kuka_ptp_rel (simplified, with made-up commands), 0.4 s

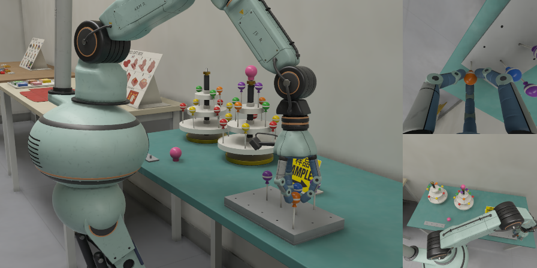R joints 67 56 81 -1 36 -72, 204 -575 105, -5 -11 -99, 99 12 -7, 21, tips 0 -18 146, 17 10 147, -17 10 146. Torso joints 313. Base. Camera -503 -1315 499, 51 82 -24, 85 -53 0

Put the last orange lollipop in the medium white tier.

PTP_REL {A1 -1.18, A2 -8.11, A3 6.17, A4 -0.53, A5 1.96, A6 -0.48}
GRIP(6.3)
